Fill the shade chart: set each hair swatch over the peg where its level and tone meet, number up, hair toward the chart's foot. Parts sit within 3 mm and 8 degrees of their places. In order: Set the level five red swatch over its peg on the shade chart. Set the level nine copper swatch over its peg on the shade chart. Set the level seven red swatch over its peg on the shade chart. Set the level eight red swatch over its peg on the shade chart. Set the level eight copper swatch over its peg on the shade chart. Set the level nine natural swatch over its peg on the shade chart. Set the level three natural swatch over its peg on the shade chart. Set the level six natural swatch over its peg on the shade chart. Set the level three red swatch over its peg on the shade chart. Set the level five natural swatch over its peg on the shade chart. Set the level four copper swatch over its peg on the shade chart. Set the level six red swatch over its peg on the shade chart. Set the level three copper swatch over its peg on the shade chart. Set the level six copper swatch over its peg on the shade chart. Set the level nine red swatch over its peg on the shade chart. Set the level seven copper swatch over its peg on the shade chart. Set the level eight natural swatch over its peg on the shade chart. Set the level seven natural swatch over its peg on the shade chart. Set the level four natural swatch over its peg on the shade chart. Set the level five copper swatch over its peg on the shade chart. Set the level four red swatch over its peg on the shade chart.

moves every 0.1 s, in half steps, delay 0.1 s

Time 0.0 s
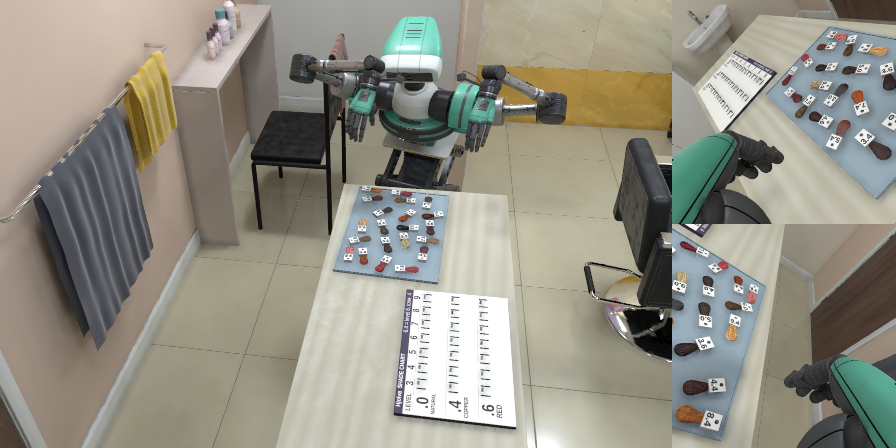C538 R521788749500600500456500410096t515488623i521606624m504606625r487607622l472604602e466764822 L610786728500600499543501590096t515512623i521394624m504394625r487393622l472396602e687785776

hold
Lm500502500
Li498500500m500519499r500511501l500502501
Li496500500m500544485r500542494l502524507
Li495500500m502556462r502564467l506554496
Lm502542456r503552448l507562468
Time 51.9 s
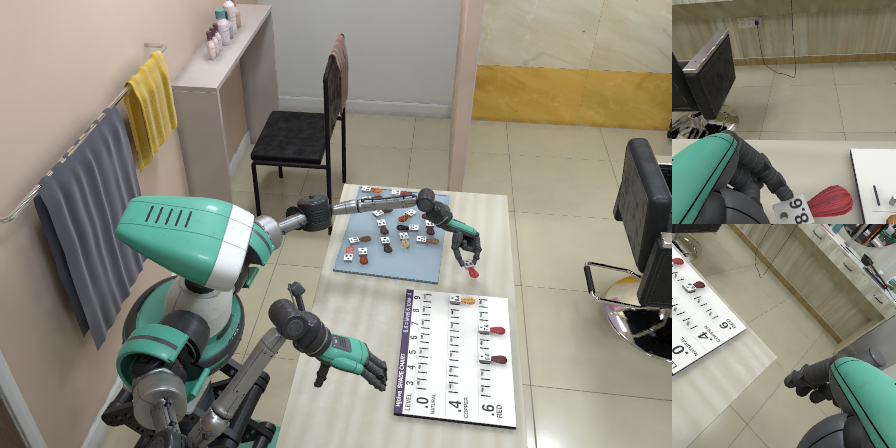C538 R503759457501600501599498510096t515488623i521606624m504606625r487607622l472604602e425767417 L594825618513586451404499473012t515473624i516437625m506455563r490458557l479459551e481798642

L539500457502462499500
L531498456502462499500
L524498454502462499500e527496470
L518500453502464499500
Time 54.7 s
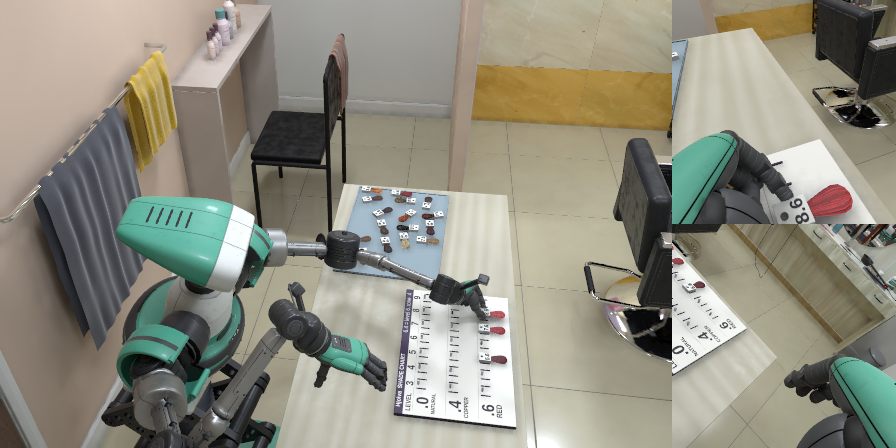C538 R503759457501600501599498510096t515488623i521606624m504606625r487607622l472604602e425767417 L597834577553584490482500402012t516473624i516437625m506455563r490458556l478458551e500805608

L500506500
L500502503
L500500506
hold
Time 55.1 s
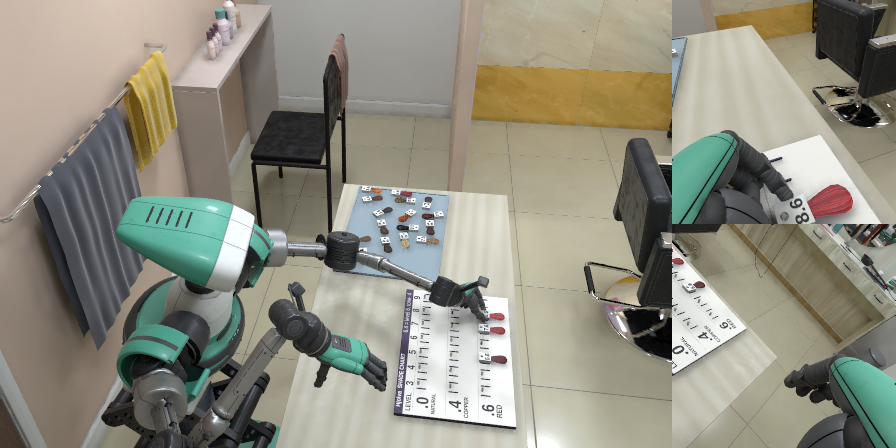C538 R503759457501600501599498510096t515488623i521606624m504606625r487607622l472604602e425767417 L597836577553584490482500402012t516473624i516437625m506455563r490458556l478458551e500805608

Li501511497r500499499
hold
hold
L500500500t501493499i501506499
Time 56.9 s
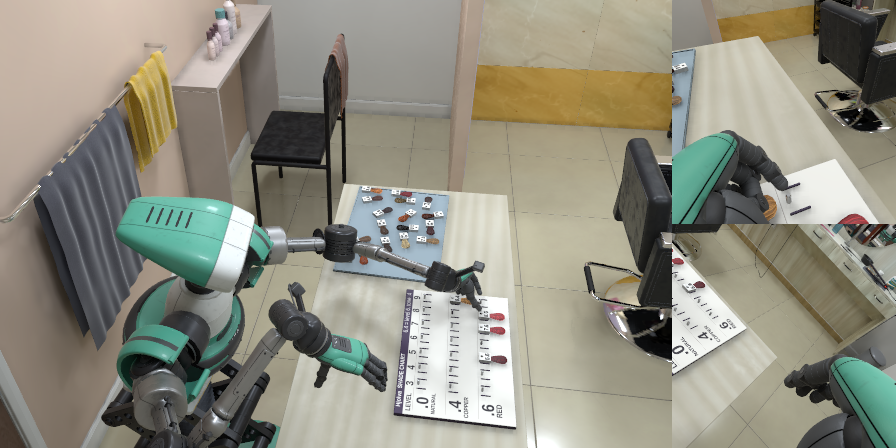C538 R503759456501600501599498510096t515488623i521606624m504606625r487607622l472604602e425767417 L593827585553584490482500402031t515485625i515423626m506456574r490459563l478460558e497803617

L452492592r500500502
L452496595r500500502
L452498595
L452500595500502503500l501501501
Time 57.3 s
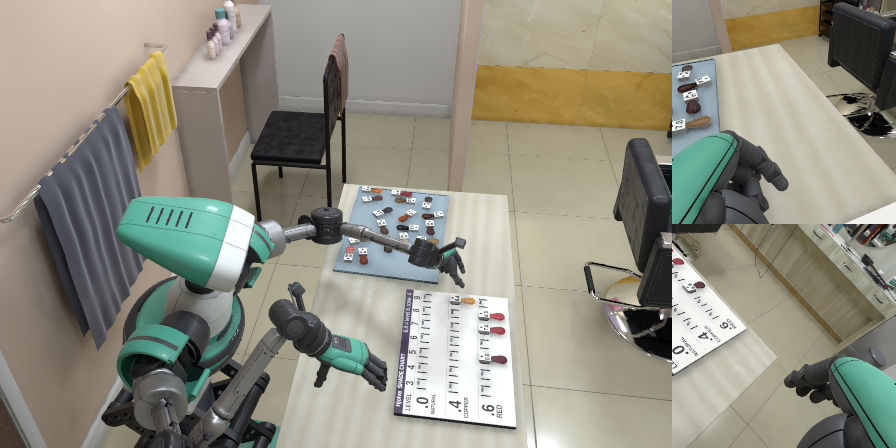C538 R503759457501600501599498510096t515488623i521606624m504606625r487607622l472604602e425767417 L584824605553584490482499402029t515483624i515423626m506456574r490459565l478460559e487801635

L452500595
L452498595501500502500
L452498595
L452500595
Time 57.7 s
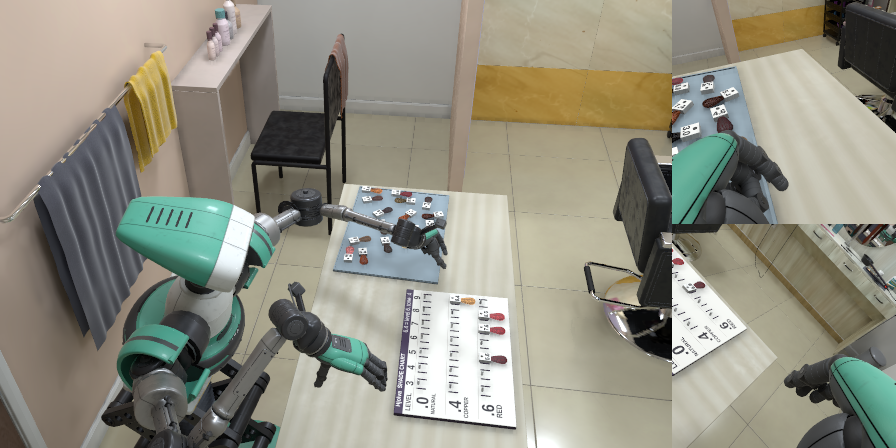C538 R503759457501600501599498510096t515488623i521606624m504606625r487607622l472604602e425767417 L574825626552585490481500402029t515483624i515423626m506456574r490460566l479461560e472795650

L452500595500500503500
L452498595
L452498595
L452498595e432450513
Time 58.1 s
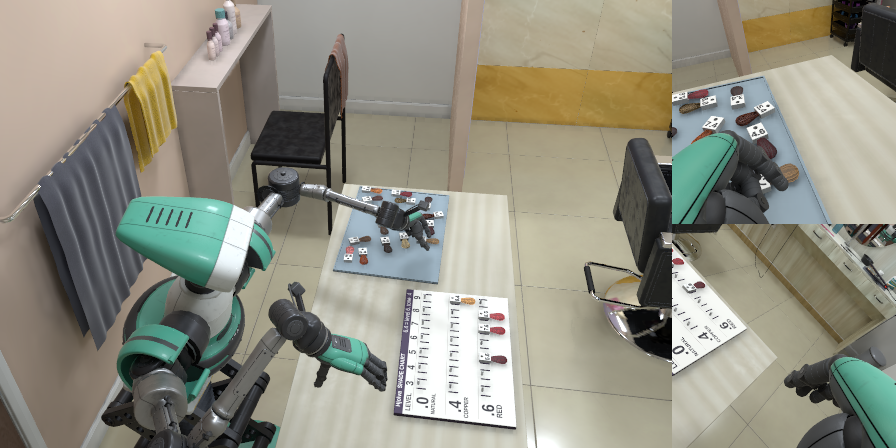C538 R503759457501600501599498510096t515488623i521606624m504606625r487607622l472604602e425767417 L564825647551585490481500402029t515483624i515423626m506456574r490460566l479461560e455783659

L452500595e434460508
L452500595e440464503
L452498595e445466499
L452498595500502503500e451472497
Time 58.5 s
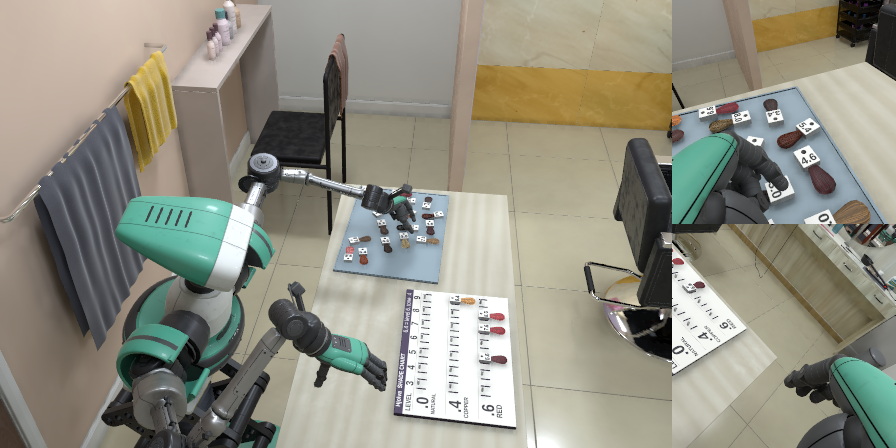C538 R503759457501600501599498510096t515488623i521606624m504606625r487607622l472604602e425767417 L554825668551585490481500402029t515483624i515423626m506456574r490460566l479461560e441773661

L452498595
L451500594
L454498594
L454498594
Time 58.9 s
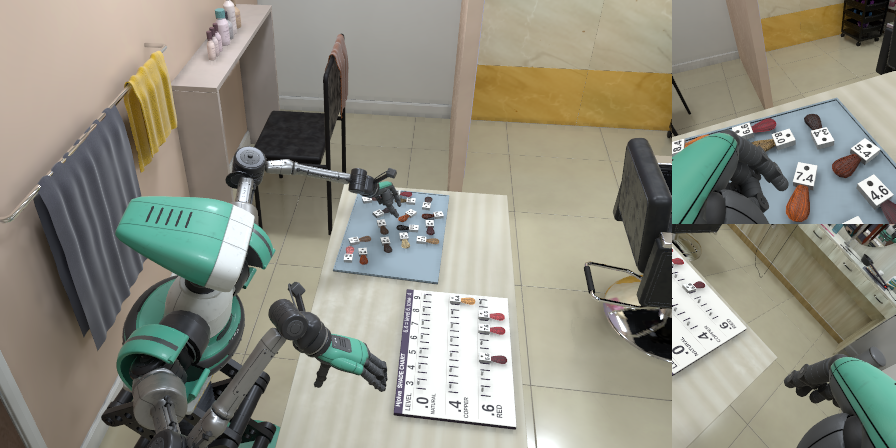C538 R503759457501600501599498510096t515488623i521606624m504606625r487607622l472604602e425767417 L544825689550586489480499402029t515483624i515423626m506456574r490460566l479461560e431767660

L452498595
L452498595501500502500
L454498594
L455504590
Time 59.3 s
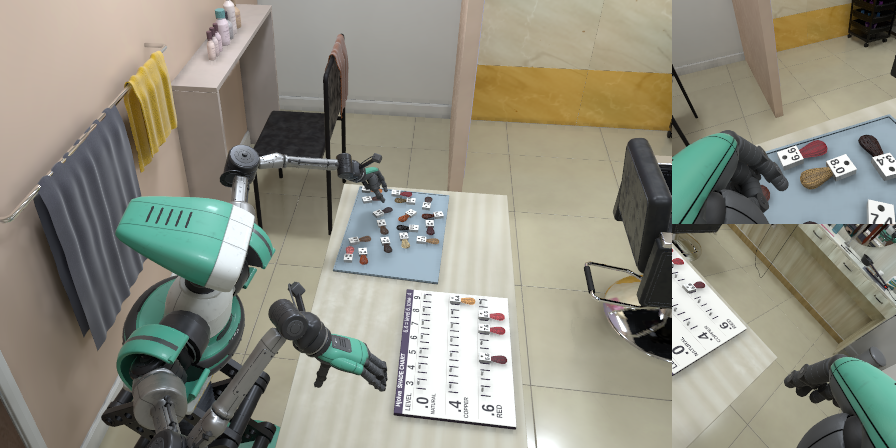C538 R503759457501600501599498510096t515488623i521606624m504606625r487607622l472604602e425767417 L534824710549586489480499402029t515483624i515423626m506456574r490460566l479461560e427766660

L459512584
L464520572
L471524559
L478522542
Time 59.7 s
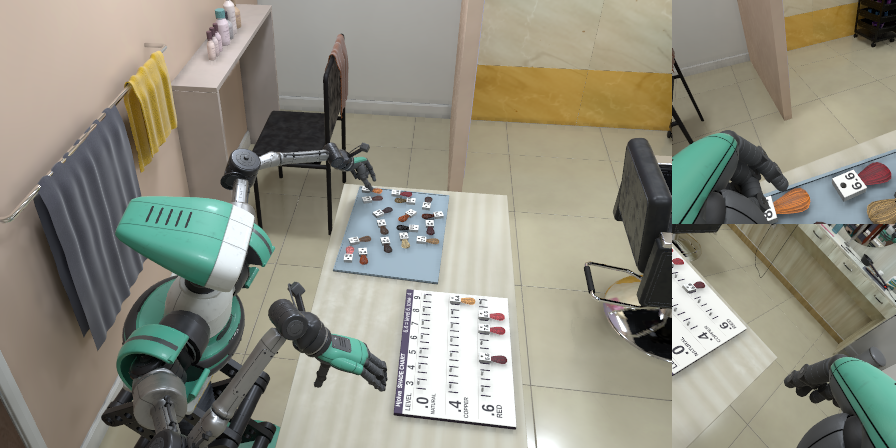C538 R503759457501600501599498510096t515488623i521606624m504606625r487607622l472604602e425767417 L525827728549586489479499402029t515483624i515423626m506456574r490460566l479461560e427770661

L485516528
L490510516
L496504508501500502500
hold
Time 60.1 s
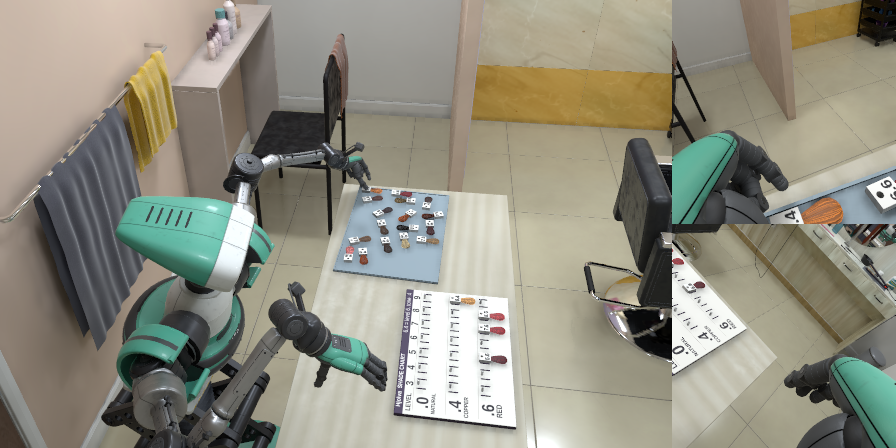C538 R503759457501600501599498510096t515488623i521606624m504606625r487607622l472604602e425767417 L522831735549586489479499402029t515483624i515423626m506456574r490460566l479461560e429774662

hold
hold
L493512498500498500500t500495500i500505500
L489526496500496500500
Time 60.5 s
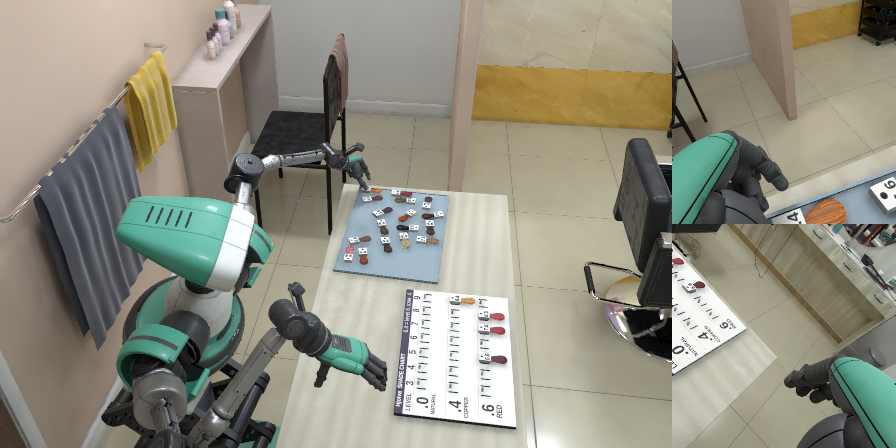C538 R503759457501600501599498510096t515488623i521606624m504606625r487607622l472604602e425767417 L521831735549587490479500402029t515483624i515423626m506456574r490460566l479461560e429774662

L493526498i500505500
L499518498t500496500i500506500
L502512499t500496500i500506500
L500508500t500496500i500506500
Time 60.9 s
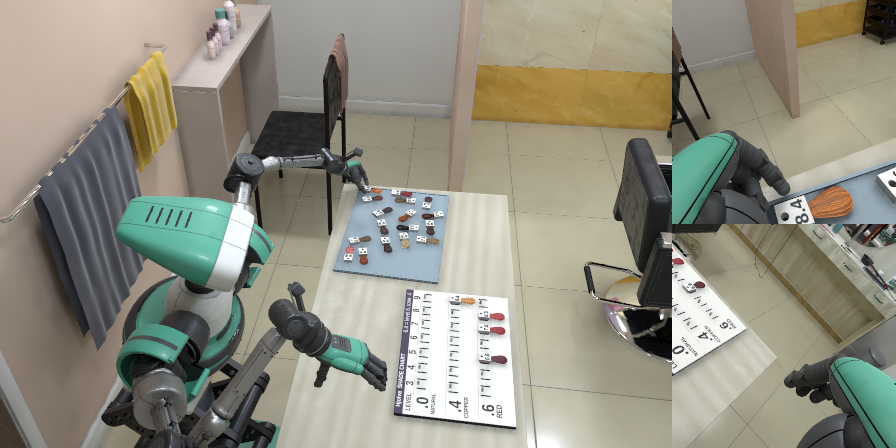C538 R503759457501600501599498510096t515488623i521606624m504606625r487607622l472604602e425767417 L520836735549587490481500402021t515478624i515429626m507456574r490460566l479461560e429774662

L500504500t500496500i500501500
L499502498t500496500
Lt500496500
L500502500t500496500
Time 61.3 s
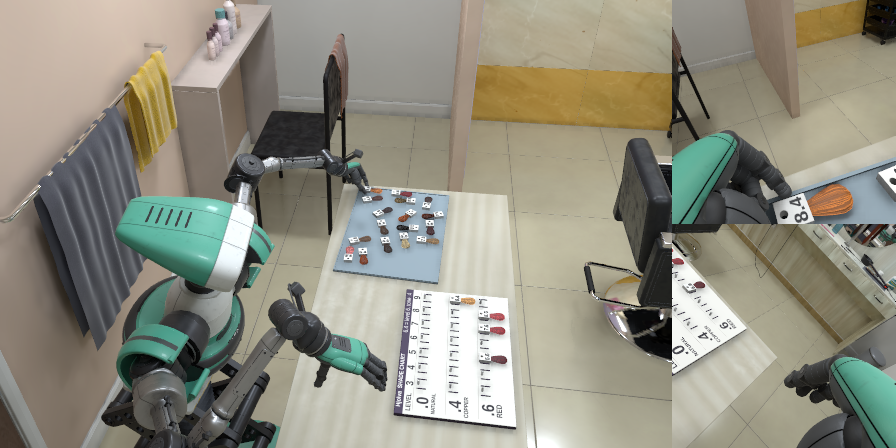C538 R503759457502600501599498510096t515488623i521606624m504606625r487607622l472604602e425767417 L520837735549587491481500402015t515474624i515431626m507456574r490460566l479461560e429774662

Lt500496500
Lt500496500
Lt500499499i500504499
Lt500495498i500509498m500500499r500500499l500500499
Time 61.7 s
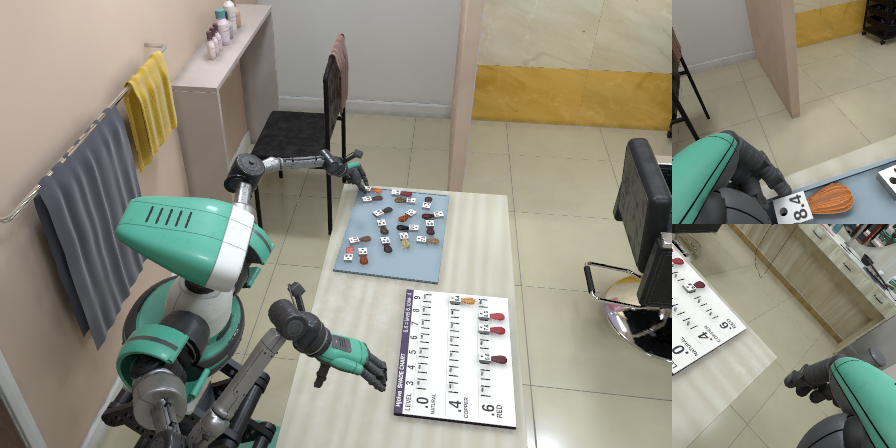C538 R503759457501600501599498510096t515488623i521606624m504606625r487607622l472604602e425767417 L520837735549587491481500402011t515470625i516431626m507456574r490460566l479461560e429774662

Lt500490497i501514497m500500497r500500497l500500497
L500500500t501488497i502515496l501500497
L499484498i502514496m500500497r500500497
L500468497t501490497m500500497r500500497l501499497
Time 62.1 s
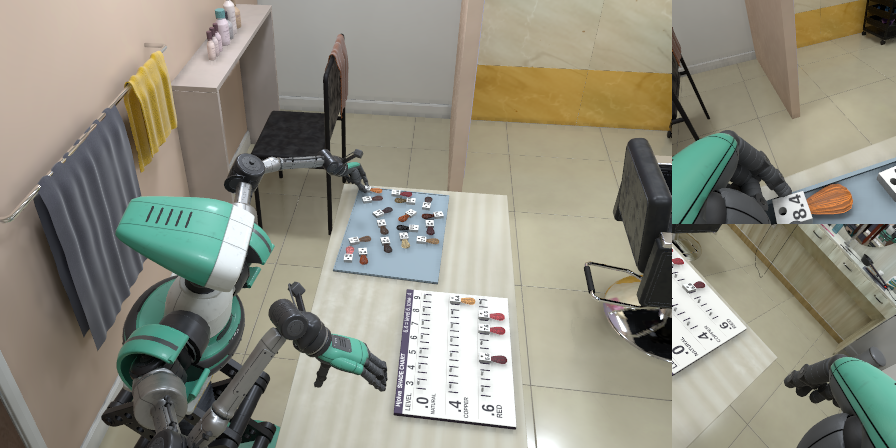C538 R503759457501600501599498510096t515488623i521606624m504606625r487607622l472604602e425767417 L520837735549587491481500402009t515468624i516432626m507456571r490460563l479461557e429774662

L499472498i501514496m500500497
Lt501493498i501509498m500500497r500500497
L500498500t500496499i500505499m500500497r500500497l500500498
Lm500500497l500499498
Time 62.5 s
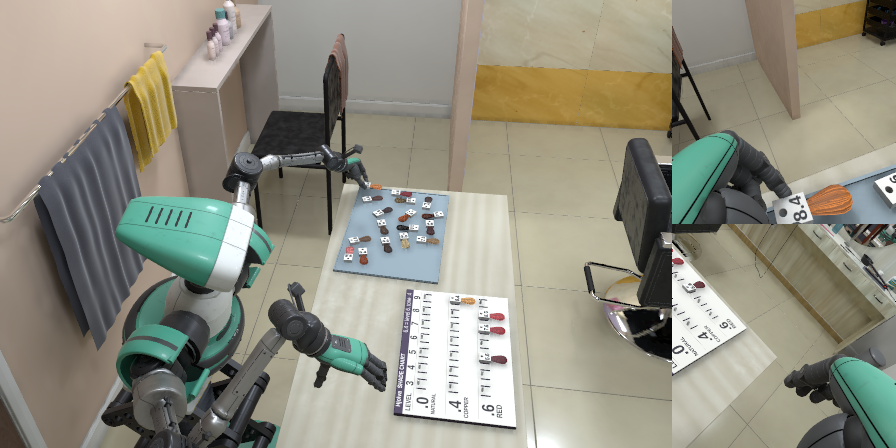C538 R503759456502600501599498510096t515488623i521606624m504606625r487607622l472604602e425767417 L520832735549587491481500402010t515470624i515433625m507456568r490460560l479460554e428773662

L500496497r499499499
L506486482t501495499l500499500
L514474464
L522466442
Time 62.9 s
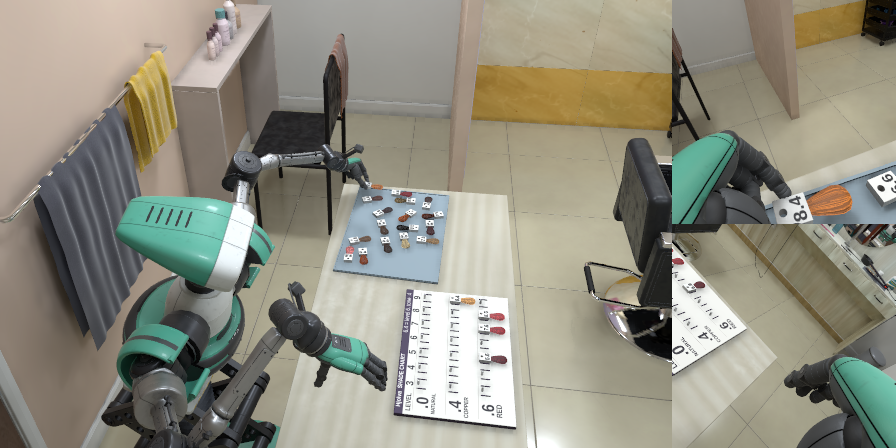C538 R503759457501600501599498510096t515488623i521606624m504606625r487607622l472604602e425767417 L521831732549587490481500402011t515470624i515433625m507456565r490459559l479459553e427772661

L529464423e481468490
L535476411t500494499i501506499m500500501e484472490
L537490404t500492498i501507498m500499500r500499499e494478492
L540498401500500500500t500491498i501509498m500499499r500499498l500500499e500484494
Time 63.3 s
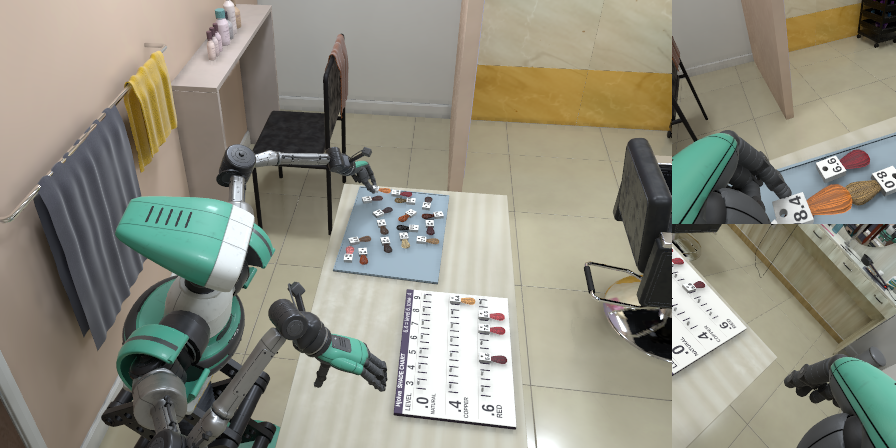C538 R503759457501600501599498510096t515488623i521606624m504606625r487607622l472604602e425767417 L528825715549587491481500402011t515470624i515433625m507456566r490459559l479459553e424765659

L540500401t500490497i501510497m500499498
L538500400t501489497i502511498m500500498r500499498l500499498
L538500400t501488496i502512497
L538500400t501489497i502511497
